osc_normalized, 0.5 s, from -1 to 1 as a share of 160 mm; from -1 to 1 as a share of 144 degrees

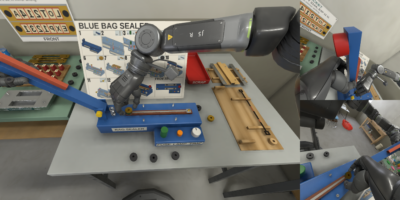R 427 43 88, 1 0 -100, -55 84 -1, 17, tips 15 24 124, 15 69 126, 7 44 74, -10 41 64, -21 39 59. L 433 269 243, -3 -98 -17, -100 3 0, 16, tips 15 -25 124, 15 -66 126, 6 -45 62, -10 -43 55, -22 -41 51. Base. Head -4 40. Camera 168 -5 446, 63 -5 -77, -7 -100 1

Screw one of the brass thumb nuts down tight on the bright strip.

[0.000, 0.001, 0.003, -0.001, 0.001, 0.446, 0.62, 0.000, 0.000, 0.000, 0.000, 0.000, 0.000, 0.000, 0.000, 0.000, 0.000, 0.000, 0.007, 0.000, 0.000, 0.000, -0.004, 0.005, 0.000, 0.000, 0.000, 0.000, 0.98, 0.000, 0.000, 0.000, 0.000, 0.000, 0.000, 0.000, 0.000, 0.000, 0.000, 0.000, 0.000, 0.000, 0.000, 0.000, 0.000, 0.000, 0.000, 0.000, 0.000]
